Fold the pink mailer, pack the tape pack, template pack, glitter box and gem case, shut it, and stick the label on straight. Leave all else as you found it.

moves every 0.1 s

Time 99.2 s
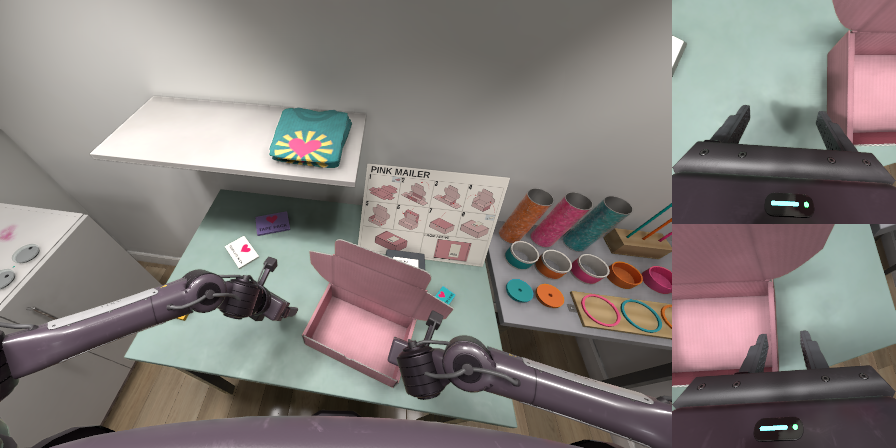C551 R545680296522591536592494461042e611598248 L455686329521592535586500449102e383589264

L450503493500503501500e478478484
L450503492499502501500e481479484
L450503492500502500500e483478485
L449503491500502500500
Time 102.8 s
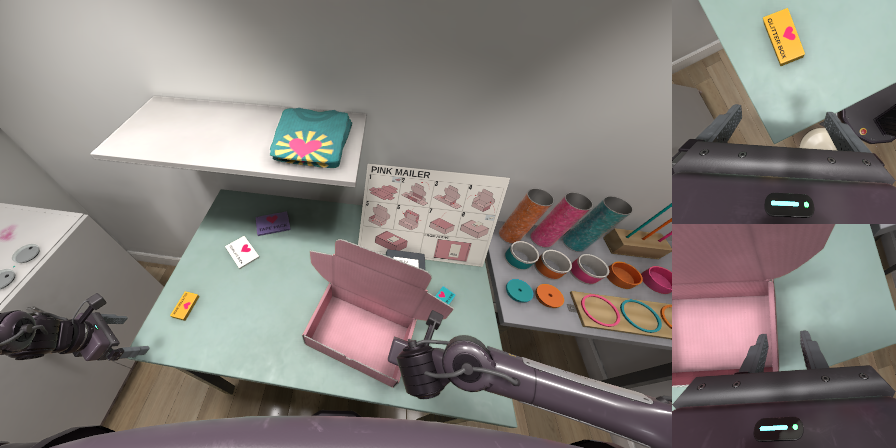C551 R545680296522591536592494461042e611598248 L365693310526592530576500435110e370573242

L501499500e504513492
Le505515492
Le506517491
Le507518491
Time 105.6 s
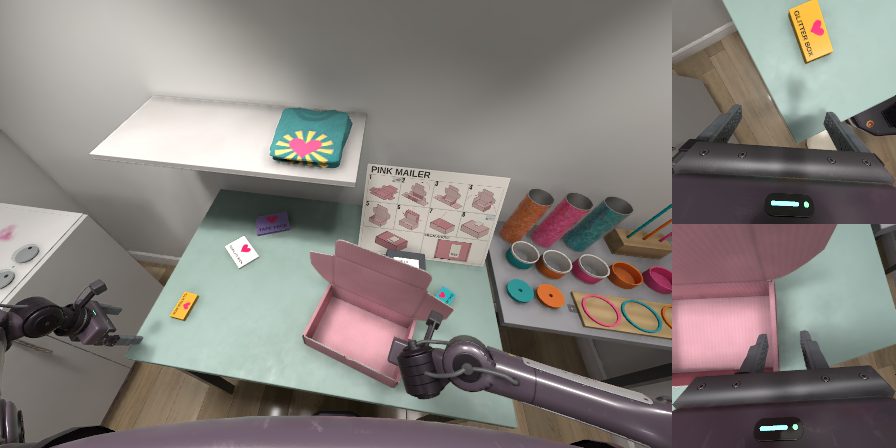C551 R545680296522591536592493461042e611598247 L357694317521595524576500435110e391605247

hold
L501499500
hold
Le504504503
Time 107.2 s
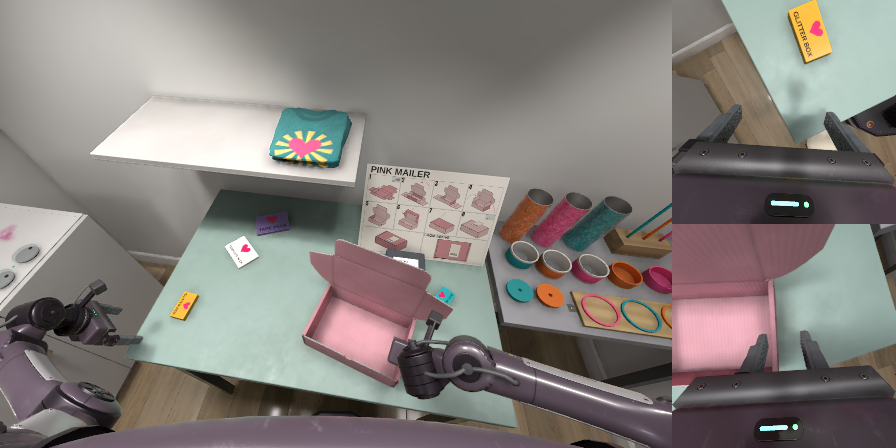C551 R545680296522591536592494461042e611598248 L357694317521595525576500435110e409616255

B501500497
B503500486
B507501469
B511501453
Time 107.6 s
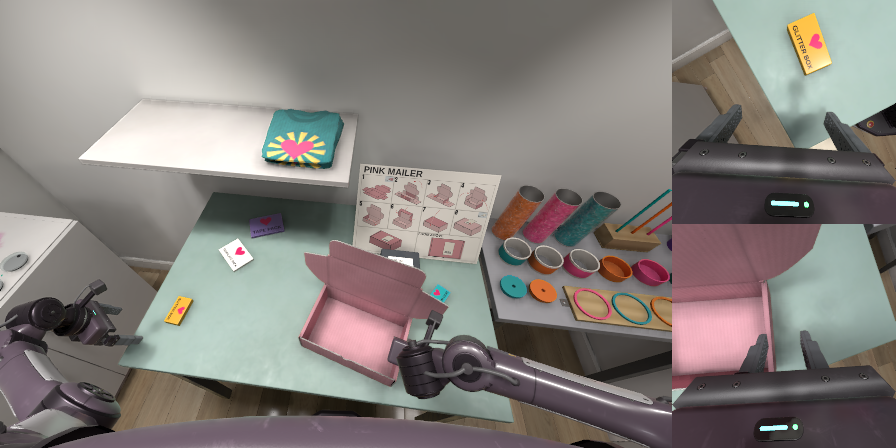C551 R545680296522591536592493461042e611598249 L357694317521595525576500435110e409616256

B514501442
B514501437
B514501439
B512501447
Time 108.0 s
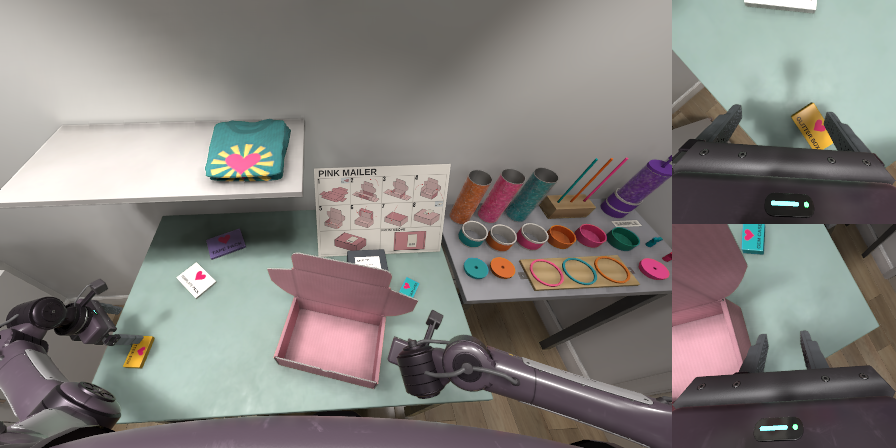C552 R545680296522591536592493461042e612598246 L357694317521595524576500435110e409616257

B509501460
B505501477
B503501489
B507505485
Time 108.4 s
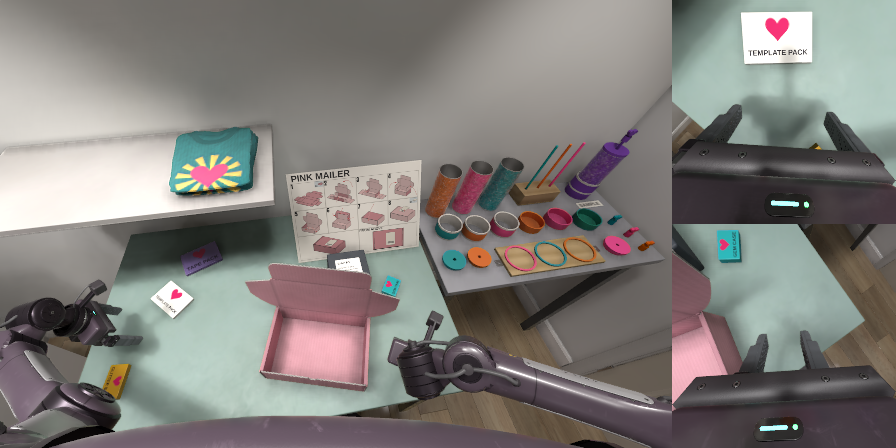C551 R545680295522591536592494461042e611598248 L357694316521595524576500435110e408616254

B516511469
B525516451
B531519441
B534520437
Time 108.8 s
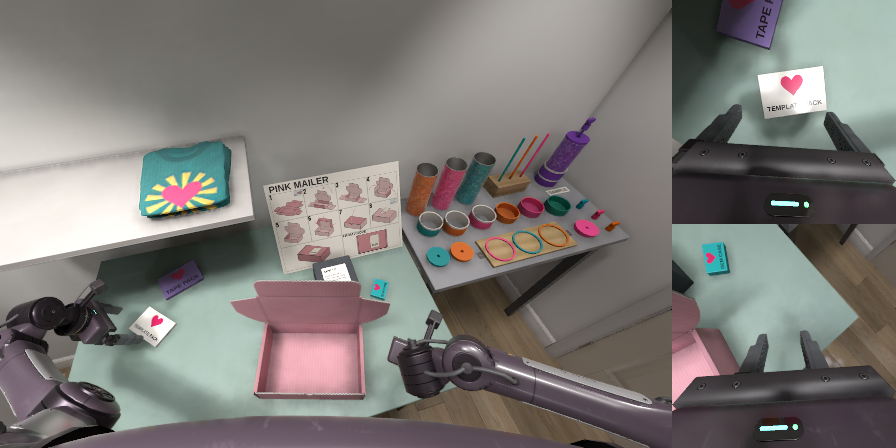C551 R545680296522591536592493461042e611598248 L357694318521595525576500435110e408616260

B532519440
B527516448
L503496495 B519512462
B510506479
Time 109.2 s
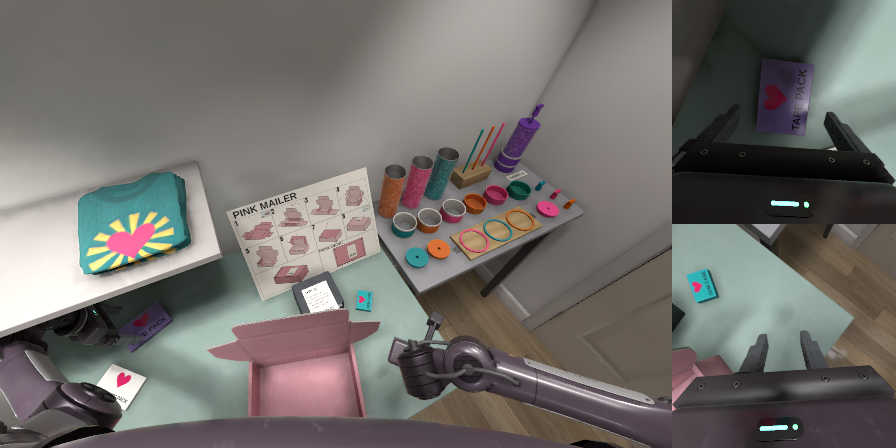C552 R546680295522591536592493461042e612598246 L358695316521595524576500435110e410616253

hold
hold
R501500498
hold
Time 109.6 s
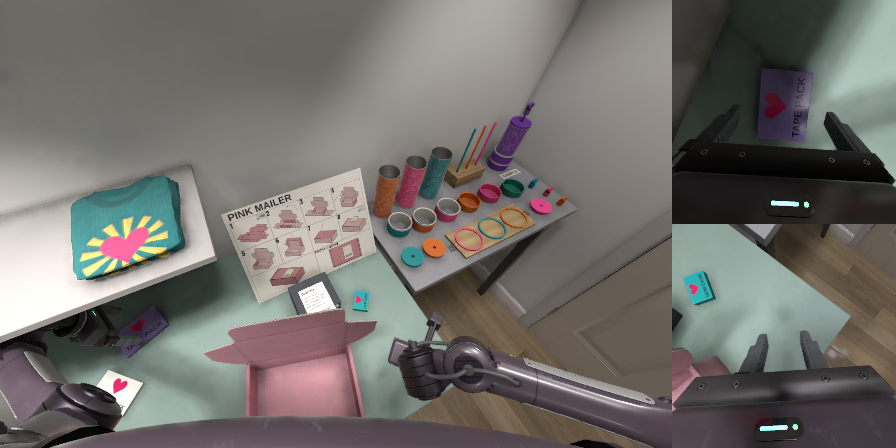C551 R545680296522591536592494461042e611598249 L357694317521595525576500435110e409616256

hold
hold
hold
hold
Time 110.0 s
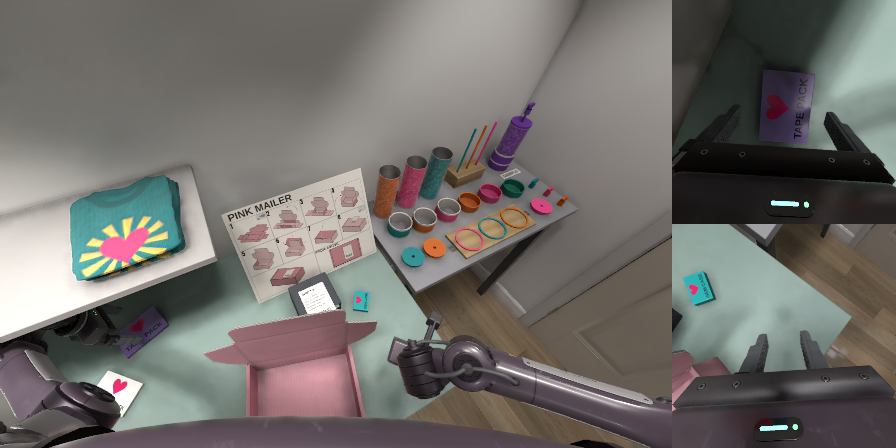C551 R545680296522591536592493461042e611598247 L357694317521595524576500435110e409616255

hold
hold
L502507498
L504516497
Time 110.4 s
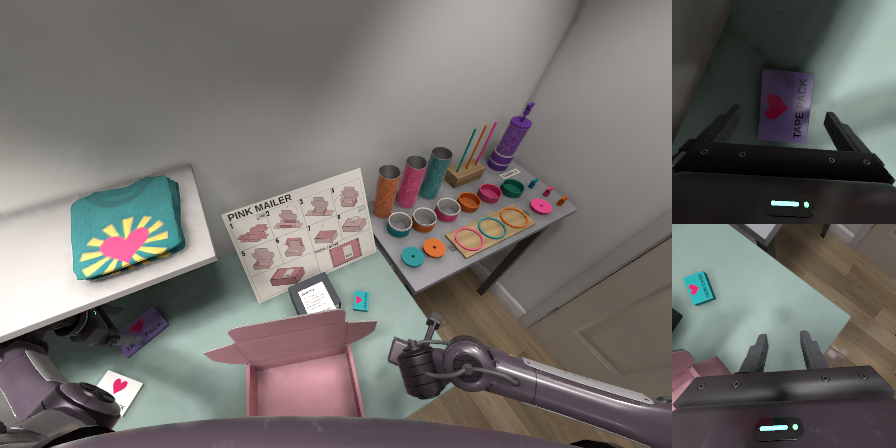C551 R545680296522591536592494461042e611598248 L357696317521595524576500435110e408616255

L504520497
L503520498
L502517498
L501513499
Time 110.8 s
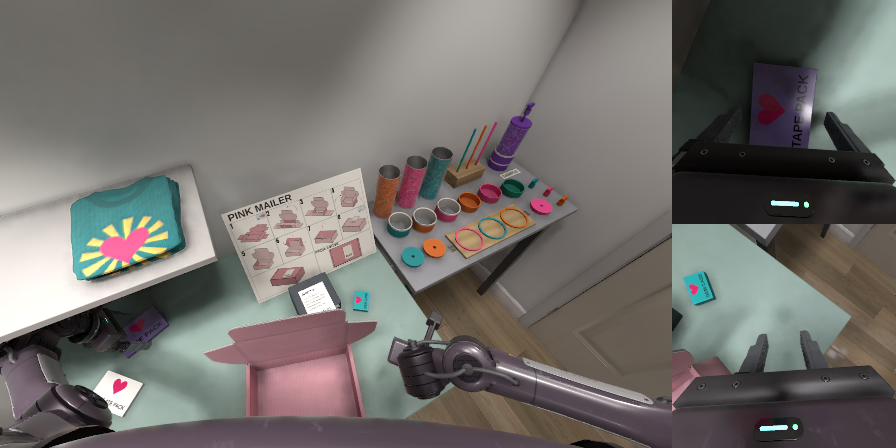C551 R545680296522591536592494461042e611598248 L359705316521595524576500435110e406615254

L501507499
hold
hold
L501498499500501500470
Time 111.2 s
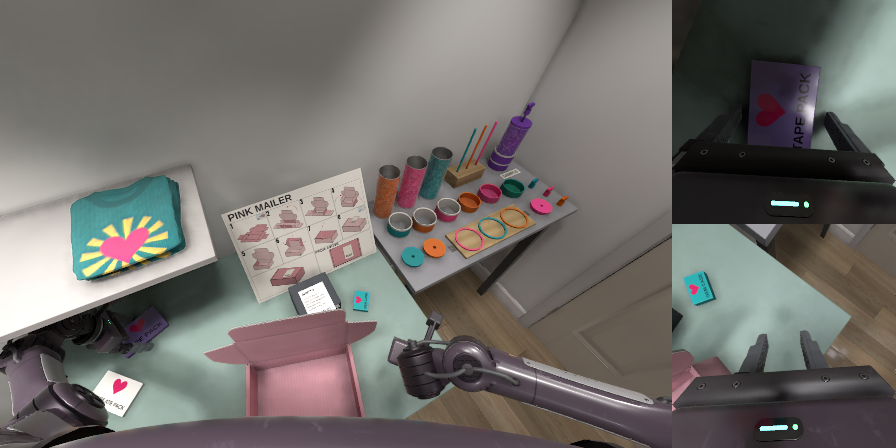C551 R545680296522591536592494461042e611598248 L359707316521595524576500435110e406614254

hold
hold
hold
hold
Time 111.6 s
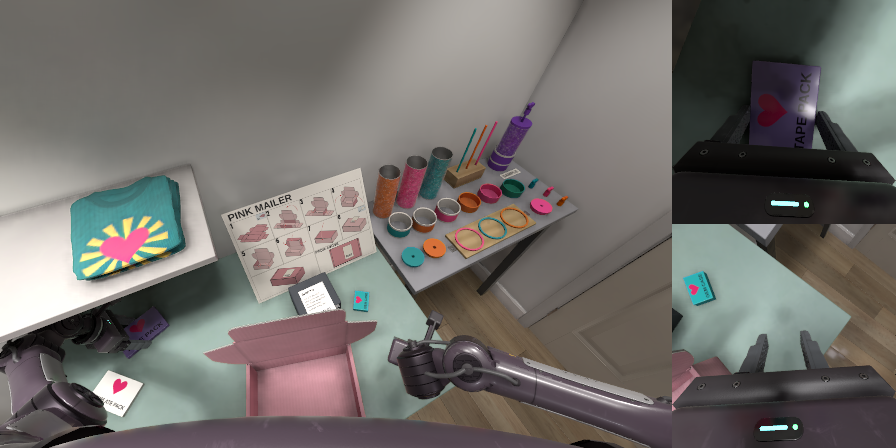C551 R545680296522591536592493461042e611598248 L359707316521595524576500434085e405614254

L501499499
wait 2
L501499499501500500494
L501498499
L501490500
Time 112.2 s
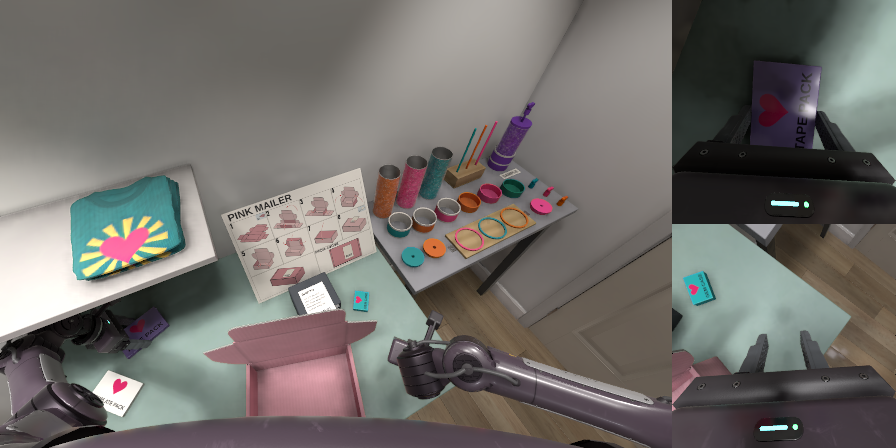C551 R545680296522591536592493461042e611598248 L359707316521594525576500434084e405614254

L501481499500499502500
L501478493498496506500
L504480487497494510500
L512484482497491512500
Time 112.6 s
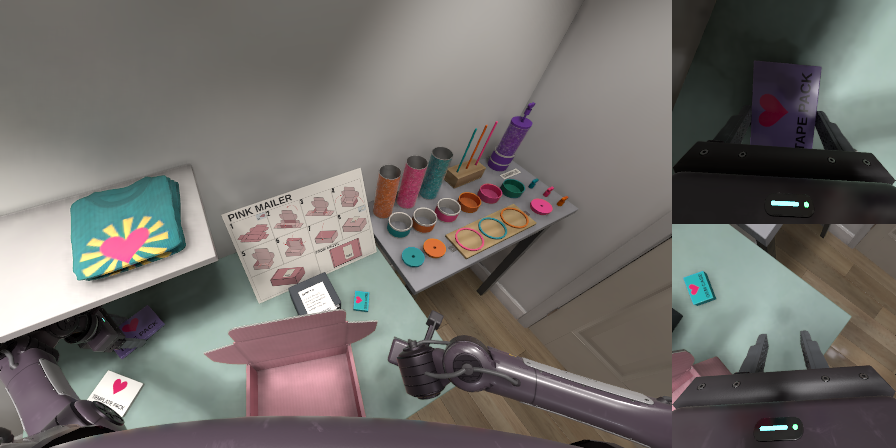C551 R545680296522591536592493461042e611598248 L359699313512597523579505439083e414620248

L520488478496489512500
L529491473496487511500
L535493470496485510500
L538494467496484509500
